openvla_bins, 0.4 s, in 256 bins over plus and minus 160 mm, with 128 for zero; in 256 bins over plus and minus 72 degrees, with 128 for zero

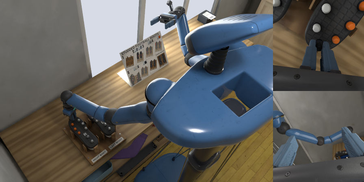R 135 -395 1512, -63 51 -59, -77 -34 54, 94. L -416 171 1670, -3 62 79, -44 70 -57, 14. Base. Camera 2388, 4 -61 -79

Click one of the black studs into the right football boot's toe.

128 128 128 128 128 128 255 126 132 132 128 128 128 1 128 128 128
